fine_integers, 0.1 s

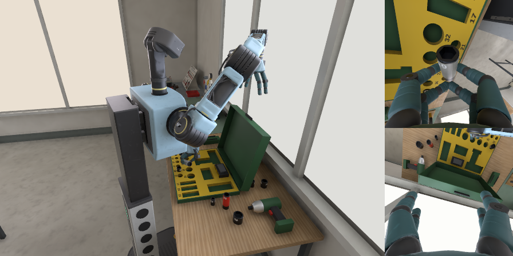R 491 -75 533, 0 0 -100, 0 100 0, 112, tips 19 -66 131, 19 66 131, -19 66 131, -19 -66 131. L 211 103 108, -27 31 -91, -95 5 30, 22, tips 19 18 130, 19 -20 131, -19 -5 125, -19 5 125. Base. Camera -221 -790 812, 42 79 -45, 88 -48 -1
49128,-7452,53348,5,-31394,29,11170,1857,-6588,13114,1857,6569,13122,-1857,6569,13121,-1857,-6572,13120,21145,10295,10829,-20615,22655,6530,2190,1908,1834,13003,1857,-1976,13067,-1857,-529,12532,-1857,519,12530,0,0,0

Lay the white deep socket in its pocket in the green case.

49117,-7453,53339,11,-31403,7,11170,1857,-6583,13116,1857,6567,13123,-1857,6567,13123,-1857,-6567,13123,19263,5836,10719,-25117,17329,7360,720,1814,-355,12010,1757,1518,11069,-1857,1155,11532,-1857,-1162,11531,8,-3,1
